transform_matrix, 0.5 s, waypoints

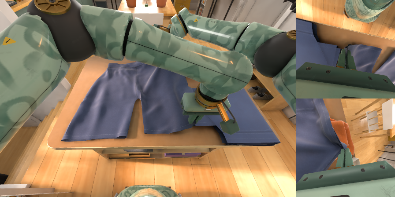R 771 -93 129, 60 14 -79, 80 -4 60, 2. L 370 -153 99, 1 -1 -100, 1 100 -1, 4. Base. Head 0 53. Camera 186 0 462, 61 0 -80, 0 -100 0
right matrix: -0.050 0.796 0.604 0.771 0.989 -0.042 0.139 -0.093 0.136 0.604 -0.785 0.129; gripper: 0.002
left matrix: -1.000 0.005 0.009 0.370 0.005 1.000 -0.008 -0.153 -0.009 -0.008 -1.000 0.099; gripper: 0.004
base: 0.000 0.000 0.000
head: 0.001 0.919

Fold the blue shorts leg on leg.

right matrix: -0.071 0.757 0.650 0.774 0.981 -0.065 0.184 -0.073 0.181 0.651 -0.737 0.144; gripper: 0.003
left matrix: -1.000 0.008 0.003 0.363 0.008 1.000 -0.004 -0.108 -0.003 -0.004 -1.000 0.146; gripper: 0.006
head: 0.001 0.918
